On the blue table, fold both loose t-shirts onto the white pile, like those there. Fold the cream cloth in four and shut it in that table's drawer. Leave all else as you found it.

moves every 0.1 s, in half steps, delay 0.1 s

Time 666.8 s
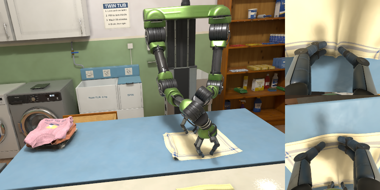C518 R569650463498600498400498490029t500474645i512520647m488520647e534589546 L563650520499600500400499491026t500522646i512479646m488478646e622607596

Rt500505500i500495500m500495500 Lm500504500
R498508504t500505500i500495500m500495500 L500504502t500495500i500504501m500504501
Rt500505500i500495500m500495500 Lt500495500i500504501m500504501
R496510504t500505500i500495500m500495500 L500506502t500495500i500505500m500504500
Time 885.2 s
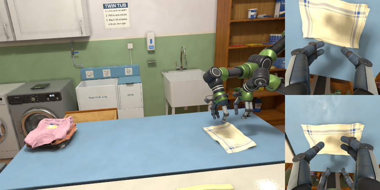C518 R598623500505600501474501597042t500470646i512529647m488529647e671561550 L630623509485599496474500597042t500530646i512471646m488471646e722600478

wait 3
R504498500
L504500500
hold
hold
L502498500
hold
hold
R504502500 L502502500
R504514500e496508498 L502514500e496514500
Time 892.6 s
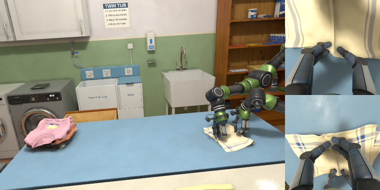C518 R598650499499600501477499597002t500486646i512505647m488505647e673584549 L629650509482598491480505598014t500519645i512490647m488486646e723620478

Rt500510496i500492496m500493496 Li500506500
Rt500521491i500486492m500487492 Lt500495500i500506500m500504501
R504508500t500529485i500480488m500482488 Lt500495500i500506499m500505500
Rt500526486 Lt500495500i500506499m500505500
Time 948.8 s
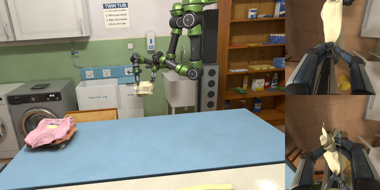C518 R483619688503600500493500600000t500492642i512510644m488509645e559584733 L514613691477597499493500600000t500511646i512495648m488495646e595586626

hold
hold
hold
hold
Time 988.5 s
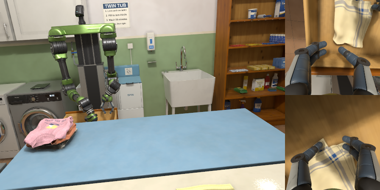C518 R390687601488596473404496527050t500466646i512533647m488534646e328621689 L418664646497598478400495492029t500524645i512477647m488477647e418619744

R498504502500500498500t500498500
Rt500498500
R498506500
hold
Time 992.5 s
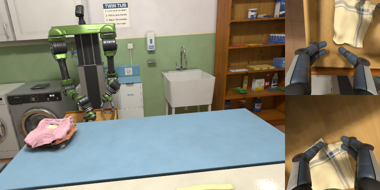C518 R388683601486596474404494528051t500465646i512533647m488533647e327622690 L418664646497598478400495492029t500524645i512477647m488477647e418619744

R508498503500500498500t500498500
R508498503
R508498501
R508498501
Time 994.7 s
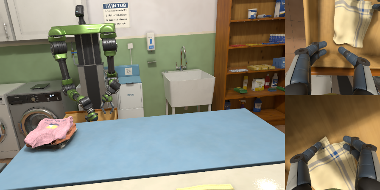C518 R391685601488596473404495527055t500463645i512535646m488535647e328621689 L418664646497598478400495492029t500524645i512477647m488477647e418619744

hold
hold
R500500502
hold
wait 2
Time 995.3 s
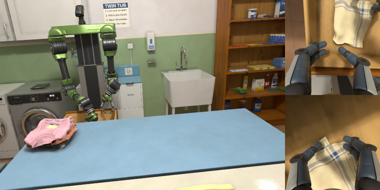C518 R391686602488596473404495527055t500463645i512535646m488535647e328622689 L418664646497598478400495492029t500524645i512477647m488477647e418619744

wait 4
R500500500
R500504500
R500506498
R498508498
R498510498
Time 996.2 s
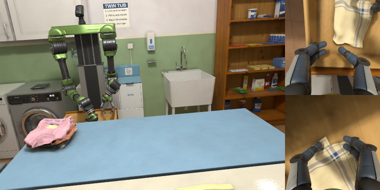C518 R391687601488596473404496527055t500464645i512535646m488536647e329621688 L418664646497598478400495492029t500524645i512477647m488477647e418619744

hold
hold
hold
hold
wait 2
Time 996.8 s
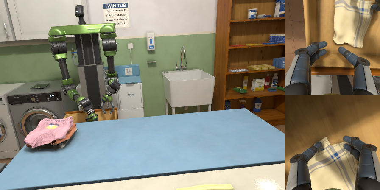C518 R392687601488596473404496527054t500464645i512535647m488536646e329621688 L418664647497598478400495492029t500524645i512477647m488477647e418619744

hold
R494508502t500505500i500495500m500495500
R492508501
R490510503500500502500
R488510503t500505500i500495500m500495500
R488510503502502504500t500505500
R488512505m500495500
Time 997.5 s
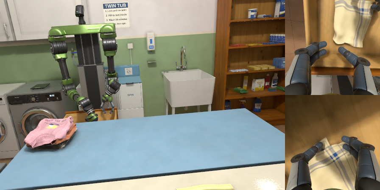C518 R391687601488596473404496527047t500467645i512530647m488533646e328621688 L418664646497598478400495492029t500524645i512477647m488477647e418619744

hold
R490512505t500505499i500497499
Rt500515496i500489497m500490498
Rt500524492i500482495m500483496
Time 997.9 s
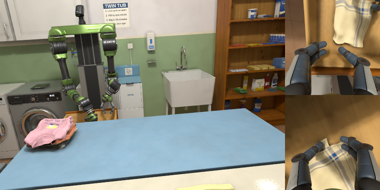C518 R390687601487596474404495528038t500472644i512525646m488529645e328621689 L418664646497598478400495492029t500524645i512477647m488477647e418619744

R494510504t500521493i500484495m500484496
Rt500510498i500491499m500488499
Rt500499502i500498501m500495501
Rt500495505i500502503m500500503
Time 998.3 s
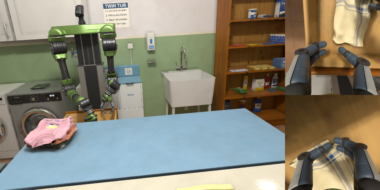C518 R389688601486596474404494528006t500490640i512511643m488516642e328621689 L418664646497598478400495492029t500524645i512477647m488477647e418619744

Rt500495504m500501503
Rt500495503i500502502m500502503
hold
Rt500497501i500501501
Rt500497501i500501501
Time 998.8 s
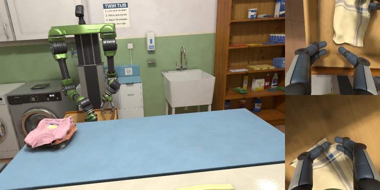C518 R389687601486596474404494528014t500484644i512514646m488517644e328621688 L418664647497598478400495492029t500524645i512477647m488477647e418619744

R498506500i500502501m500503502
R500506498t500497501
R500504496
R502504494
R502504494
R502504494t500498501
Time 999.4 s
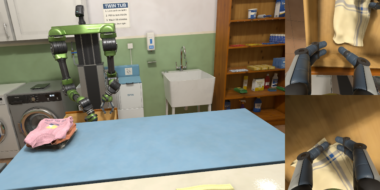C518 R390687601486596474404494528017t500482644i512515646m488518645e329621688 L418664646497598478400495492029t500524645i512477647m488477647e418619744

R502504494
R500502494
R500502494m500501501
R500502494
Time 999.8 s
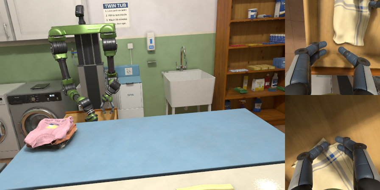C518 R391687600486596474404494528019t500481645i512515646m488519645e330621687 L418664646497598478400495492029t500524645i512477647m488477647e418619744

R502502494
hold
hold
R498504500
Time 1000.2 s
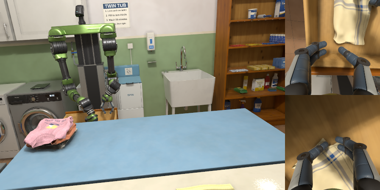C518 R391687599486596474404494528019t500481645i512515646m488520646e330621686 L418664646497598478400495492029t500524645i512477647m488477647e418619744

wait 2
R498504502498500498500
R498502502494500494500
R496502502491500489500
R496500502487500485500
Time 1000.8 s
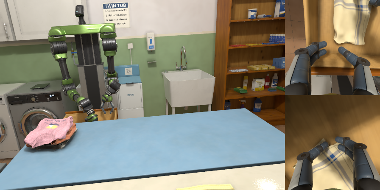C518 R391687598488595472404496528020t500481645i512515646m488520646e329621687 L418664646497598478400495492029t500524645i512477647m488477647e418619744

R496500504487500485500t500497501i500506501m500501501
R496500504487500483500t500491500i500512500m500508501
R496500504489500485500t500491500m500510501
Rm500511501
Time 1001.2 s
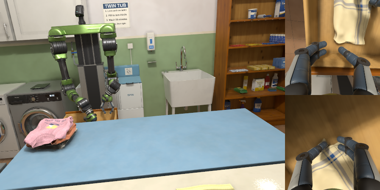C518 R391686598496594466404506528032t500474645i512524647m488522646e326622691 L418664646497598478400495492029t500524645i512477647m488477647e418619744

Rm500510501
Rm500509501
Rm500509501
R500498502m500508502
hold
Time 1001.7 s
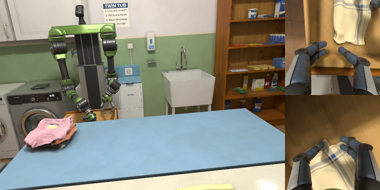C518 R391686598498594465404509528039t500471645i512527646m488527645e325623692 L418664646497598478400495492029t500524645i512477647m488477647e418619744

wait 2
R498502502
Rm500503501
R500502500498500500500
R502502500m500502501
R506502498496500500500
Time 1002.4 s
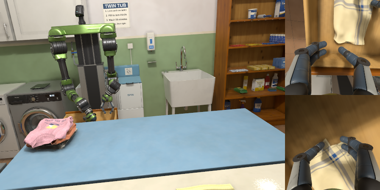C518 R391686598498593464404509528040t500471645i512527646m488531647e325622692 L418664646497598478400495492029t500524645i512477647m488477647e418619744

R506502496496500500500m500500501
R508502497494500500500m500499501
R508502499m500497501
R508502499494500500500
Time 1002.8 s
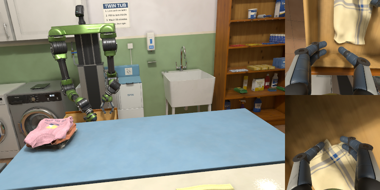C518 R392685598498593462405509528041t500471645i512527646m488532647e326622692 L418664646497598478400495492029t500524645i512477647m488477647e418619744

R508502499m500495500
R508502499494500498500m500494499
R508502499
R508502499494500498500m500495499
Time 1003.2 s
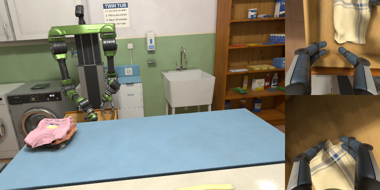C518 R394685597498592460405510528039t500471645i512527646m488529647e326622692 L418664646497598478400495492029t500524645i512477647m488477647e418619744

R508500499
R508500499494500500500
R508500499m500499500
R508500497494500500500
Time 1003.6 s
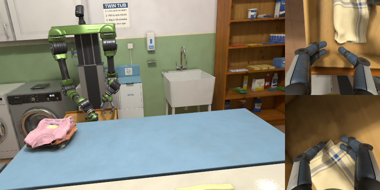C518 R395685596498591458405511528038t500471645i512527646m488526647e327622692 L418664646497598478400495492029t500524645i512477647m488477647e418619744

R508500497
Rm500501500
hold
hold
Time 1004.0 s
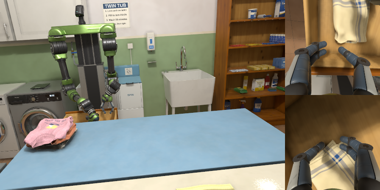C518 R397685596498590456405512528038t500471645i512527646m488526646e327622691 L418664646497598478400495492029t500524645i512477647m488477647e418619744

R500498502m500501500
R498490502
R498480506
R497464510500496500500
R495452514500494500500
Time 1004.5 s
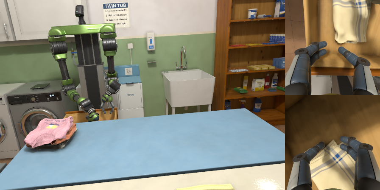C518 R396683596499590456405512527039t500471645i512527646m488527646e326622692 L418664646497598478400495492029t500524645i512477647m488477647e418619744

R489446517502490500500
R483444519504488500500
R474446520506486502500
R470450522506484502500
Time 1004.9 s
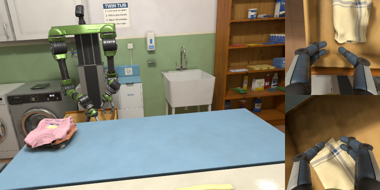C518 R394674599501591458403511521039t500471645i512527646m488527646e324623695 L418664646497598478400495492029t500524645i512477647m488477647e418619744

R466452524506484502500
R464454523506482502500
R460456523506480502500
R458456521506478502500
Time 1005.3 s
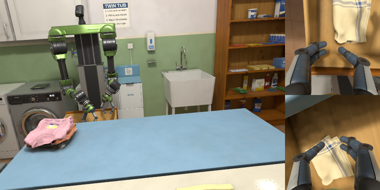C518 R389667603504592461401509512039t500471645i512527646m488527646e321624698 L418664646497598478400495492029t500524645i512477647m488477647e418619744

R458458521504476502500
R456460521504476504500
R454462521504476504500
R453464519506476504500
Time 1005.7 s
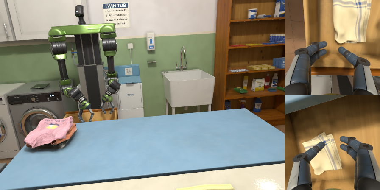C518 R382661606507593463400508499039t500471645i512527646m488527646e318624700 L418664646497598478400495492029t500524645i512477647m488477647e418619744

R449466518506476502500
R449468518506476502500
R447470516506476502500
R447472516504476504500
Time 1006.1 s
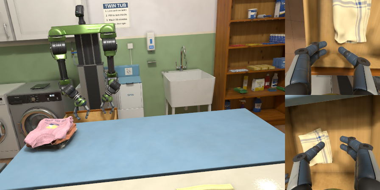C518 R374656608511594467401507486039t500471645i512527646m488527646e317624701 L418664646497598478400495492029t500524645i512477647m488477647e418619744

R451478514504480504500
R459482513504484502500
R469486508504488502500
R475490506502490502500
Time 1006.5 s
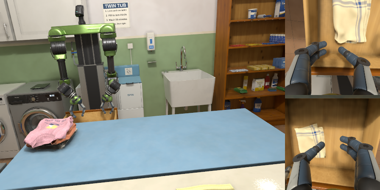C518 R367653610513595470403506476039t500471645i512527646m488527646e316624702 L418664646497598478400495492029t500524645i512477647m488477647e418619744

hold
hold
hold
hold
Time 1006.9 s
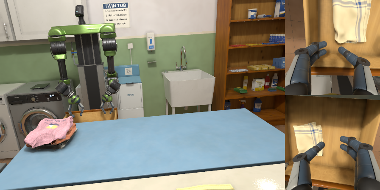C518 R365652611513595471404505474039t500471645i512527646m488527646e316624701 L418664646497598478400495492029t500524645i512477647m488477647e418619744

L500498502
R500490502e500492500 L500490502e500492500
R500474502e500476500 L500474502e500476500
R500456502e500460498 L500456502e500460500
R500438502e500450496 L500440502e500450498
R500436502e500446496 L500436502e500446498
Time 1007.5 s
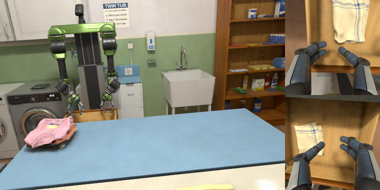C518 R365648611513595471404505474039t500471645i512527646m488527646e316619701 L418660646497598478400495492029t500524645i512477647m488477647e418614744

R500436502e500444498 L500438502e500446498
R500442502e500444500 L500442502e500444500
R498442502e500444500 L500442502e500444500
R498444502e500444500 L500442502e500444500
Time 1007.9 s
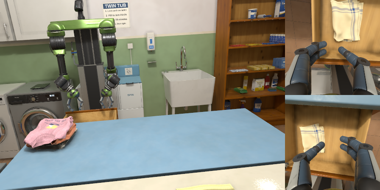C518 R365638611513595471404505474039t500471645i512527646m488527646e316610701 L418650646497598478400495492029t500524645i512477647m488477647e418605744

R500448502e500444502 L500448502e500444500
R500460502e500448504 L500462502e500448502
hold
hold
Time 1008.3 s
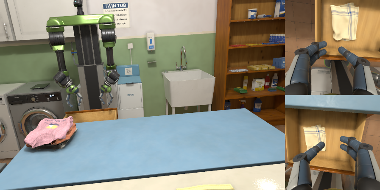C518 R365630611513595471404505474039t500471645i512527646m488527646e316602701 L418642646497598478400495492029t500524645i512477647m488477647e418597744

L498496502
hold
hold
hold
L499498514t500494500i500507500m500507500
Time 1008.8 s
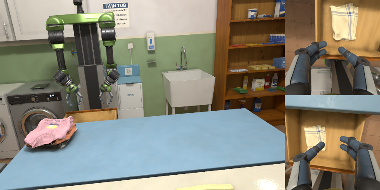C518 R365630611513595471404505474039t500471645i512527646m488527646e316602701 L418642646497598478400495492029t500524645i512477647m488477647e418597744

L496498526498500498500t500489500i500512500m500512500
L493502546496500498500t500491500i500508500m500508500
L490506559494500496500t500494498i500506498m500506498
L487510569494500496500t500498501i500503500m500503500
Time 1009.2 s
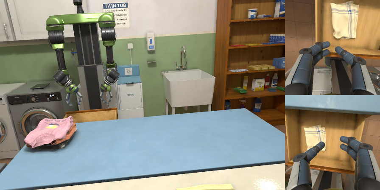C518 R365630611513595471404505474039t500471645i512527646m488527646e316602701 L417642653499597476400497492010t500514644i512487646m488487646e417594750

L487512573494500496500t500495498i500506498m500505498
L485518573494500496500t500486494i500512496m500511496
L485522571494498496500t500498500i500501500m500501500
L483528569494498496500t500494497i500505498m500505498
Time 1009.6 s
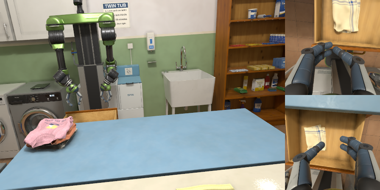C518 R365630611513595471404505474039t500471645i512527646m488527646e316602701 L415645663501596474400499492000t500505642i512494644m488494644e415587764

L483532565492500495500t500508504i500495503m500495503
L485540561t500505503i500496502
L486548555494500500500
L485556545494500500500
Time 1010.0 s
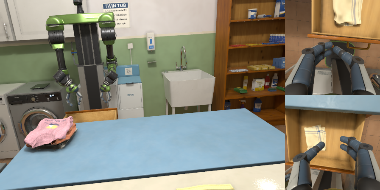C518 R365629611513595471404505474039t500471645i512527646m488527646e316602701 L412651673503596471400500492005t500512645i512490646m488490646e416580774

L485560537492500499500
L484566525
L485568513494500500500
L486570503
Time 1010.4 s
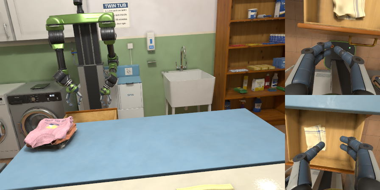C518 R365629611513595471404505474039t500471645i512527646m488527646e316602701 L410661677503594467400500492006t500512646i512490647m488489647e422578777

L486568495496500500500
L489562491496500500500
L491552489
L493538489
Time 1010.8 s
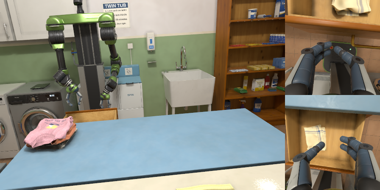C518 R365629611513595471404505474039t500471645i512527646m488527646e316602701 L408672676503594465400500492006t500512646i512490647m488489647e429581773

L495528490
hold
hold
hold
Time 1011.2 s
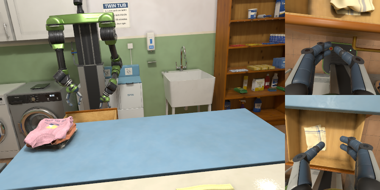C518 R365629611513595471404505474039t500471645i512527646m488527646e316602701 L407675674503594465400500492006t500512646i512490647m488489647e430582771

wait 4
L500500500
hold
hold
L500500494498500500500
L501500488496500500500
L502502476494500500500
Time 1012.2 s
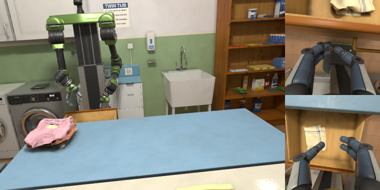C518 R365629611513595471404505474039t500471645i512527646m488527646e316602701 L407675673503593464400500492006t500512646i512490647m488489647e430583771

L502502468494500500500
L503502462492500499500
L503500460492500499500
L503500460490500499500
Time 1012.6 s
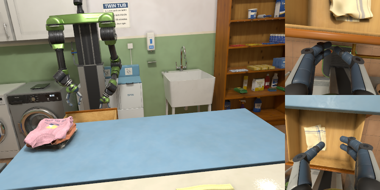C518 R365629611513595471404505474039t500471645i512527646m488527646e316602701 L408676668503592461400500492006t500512646i512490646m488489647e428585768

L503500456488500499500
L503500456488500499500i500499500
L503500456488500499500
L503500456488500499500
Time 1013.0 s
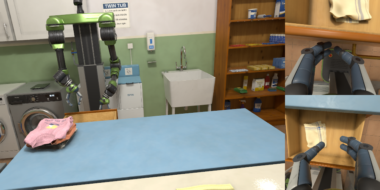C518 R365629611513595471404505474039t500471645i512527646m488527646e316602701 L408676662504590456400500492006t500512646i512490646m488489647e427587765

L503500456486500499500
L503500456486500499500
L503500456486500499500i500499501
L503500456488500499500
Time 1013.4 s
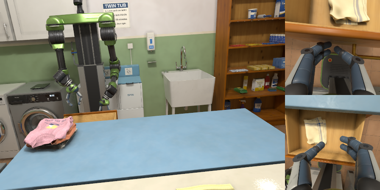C518 R365629611513595471404505474039t500471645i512527646m488527646e316602701 L409676655504586450400500492006t500512646i512489646m488489647e426589761

L503500458488500499500
L503500456488500499500
L503500458488500499500i500498500
L503498458486500499500
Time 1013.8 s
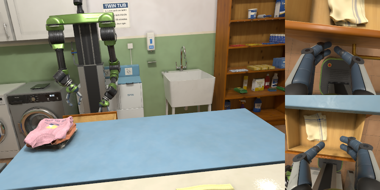C518 R365629611513595471404505474039t500471645i512527646m488527646e316602701 L409677648504583444400500492006t500512646i512489647m488489647e425591757

L503500458486500499500
L503500458486500499500
L503500458486500497500
L503500456486500497500
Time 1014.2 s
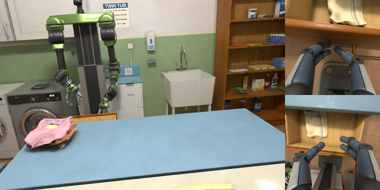C518 R365629611513595471404505474039t500471645i512527646m488527646e316602701 L410677641505579438400500492006t500512646i512489646m488489647e425593754

L503500456486500499500i500499501
L503500458486500499500
L503500458486500499500
L503500460486500499500i500499501
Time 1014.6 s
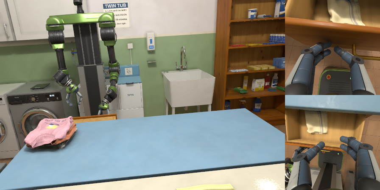C518 R365629611513595471404505474039t500471645i512527646m488527646e316602701 L410677635506574433400500492006t500512646i512489647m488489647e425595750

L503500458486500499500
L505502458486500499500
L505502458486500499500
L503502458486500499500
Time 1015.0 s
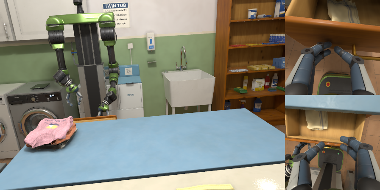C518 R365629611513595471404505474039t500471645i512527646m488527646e316602701 L411677628506568427400500492006t500512646i512489647m488489647e425597745

L503500460486500499500
L503500458486500499500
L503500458488500499500
L503500458488500499500
